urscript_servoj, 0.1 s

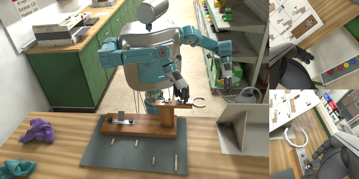R joints 113 5 -88 81 71 -73 57, 561 82 215, 0 0 -100, 91 40 0, 28, tips 15 17 124, 15 77 125, 6 44 74. L joints -18 51 42 144 61 -93 22, 330 388 82, -13 0 -99, -99 0 13, 96, tips 15 12 123, 21 -106 124, 4 -106 125. Torso joints 241. Base. Camera 1286 -91 812, -81 -4 -58, 5 99 -13
servoj([1.9649, 0.0825, -1.5421, 1.4167, 1.2406, -1.2715, 0.9882]) # right
rq_move(180) # right
set_thumb([0.015, 0.017, 0.124]) # right
set_index([0.015, 0.077, 0.125]) # right
set_middle([0.006, 0.044, 0.074]) # right
servoj([-0.3199, 0.8861, 0.7380, 2.5153, 1.0681, -1.6235, 0.3903]) # left
rq_move(0) # left
set_thumb([0.015, 0.012, 0.123]) # left
set_index([0.021, -0.106, 0.124]) # left
set_middle([0.004, -0.106, 0.125]) # left
set_torso([0.241])
set_base([0.000, 0.000, 0.0000])

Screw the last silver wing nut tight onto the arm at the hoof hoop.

servoj([1.8755, 0.1411, -1.4353, 1.3412, 1.4416, -1.1344, 0.3579]) # right
set_index([0.014, 0.077, 0.125]) # right
